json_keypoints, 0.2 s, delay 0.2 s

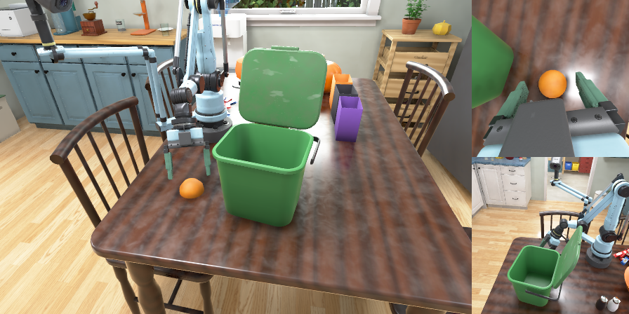R 269 -226 814, 45 -22 -87, -44 -90 0, 94. Camera 902 -479 1296, -70 46 -54, 56 83 -3
{"arm": {"points": [215.1, -200.1, 917.6, 293.8, -175.2, 813.6, 243.9, -277.4, 813.6]}}

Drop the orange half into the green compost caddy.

{"arm": {"points": [220.9, -202.4, 876.1, 297.7, -181.0, 771.9, 251.3, -276.1, 771.9]}}
